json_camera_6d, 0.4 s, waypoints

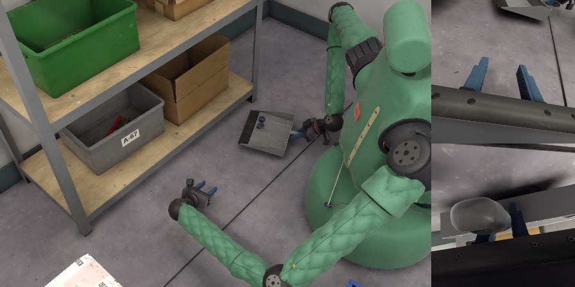R 362 -38 2098, -74 27 62, -30 69 -66, 22. L -28 181 1875, 52 -34 78, 84 38 -39, 48. Camera 1548, -2 -69 -73
{"right": {"position": [0.362, -0.038, 2.098], "rotation": [0.606, 0.671, 0.428, -0.302, 0.692, -0.656], "gripper": 0.022}, "left": {"position": [-0.028, 0.181, 1.875], "rotation": [0.168, -0.857, -0.487, 0.838, 0.384, -0.388], "gripper": 0.048}}

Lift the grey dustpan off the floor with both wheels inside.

{"right": {"position": [0.355, -0.056, 2.082], "rotation": [0.489, 0.701, 0.519, -0.301, 0.694, -0.654], "gripper": 0.000}, "left": {"position": [-0.028, 0.180, 1.874], "rotation": [0.167, -0.857, -0.487, 0.838, 0.384, -0.388], "gripper": 0.048}}
